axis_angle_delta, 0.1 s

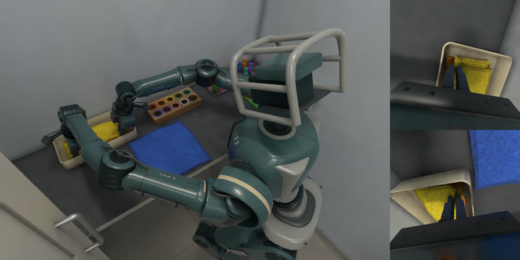R 590 101 40, 25 17 -95, -88 45 -15, 6. L 672 273 40, 25 17 -95, 88 -45 15, 6. Base. Camera -11 514 781, 35 -57 -75, -86 -50 -2

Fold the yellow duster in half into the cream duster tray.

right position: 0.0 0.0 0.0; rotation: 0.16 0.96 0.22 0.1; gripper: 1.5
left rotation: 0.56 0.56 0.61 0.1; gripper: 1.5
base: 0.0 0.0 0.0
